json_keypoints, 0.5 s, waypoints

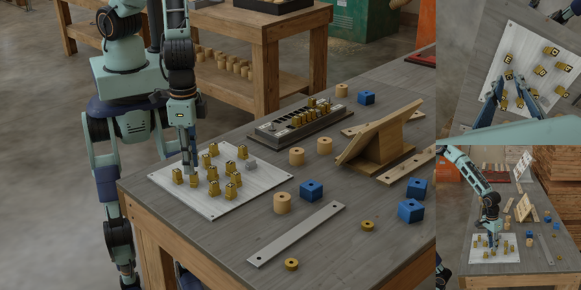R 547 63 67, 0 0 -100, -87 49 -1, 27. Base. Camera 1637 -174 704, -85 24 -47, 31 95 -7
{"arm": {"points": [546.9, 63.9, 187.3, 567.9, 51.7, 67.4, 526.8, 75.1, 67.2]}, "base": [0.0, 0.0, 0.000]}

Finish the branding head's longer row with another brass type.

{"arm": {"points": [545.1, 66.3, 161.4, 566.2, 54.1, 41.6, 525.0, 77.5, 41.3]}, "base": [0.0, 0.1, 0.000]}
